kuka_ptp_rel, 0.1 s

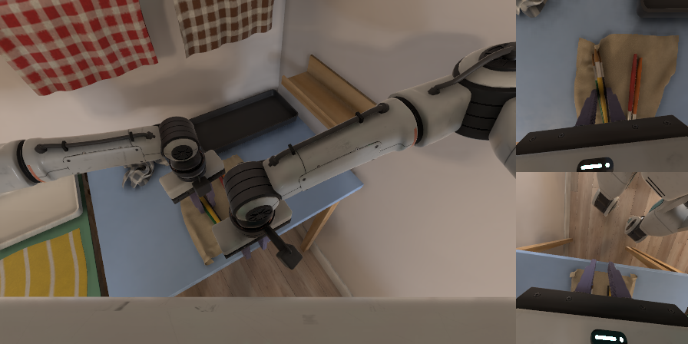R joints 86 8 -111 114 77 -73 79, 286 8 58, 0 0 -100, -50 87 0, 29. L joints 65 36 -90 103 67 -81 -73, 411 140 16, 0 0 -100, 62 -79 0, 23. Torso joints 375. Base. Head 0 56. Camera 141 0 572, 56 0 -83, 0 -100 0

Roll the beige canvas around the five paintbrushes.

L: PTP_REL {A1 0.07, A2 0.08, A3 0.04, A4 0.20, A5 0.06, A6 -0.11, A7 0.08}
L: GRIP(19.3)
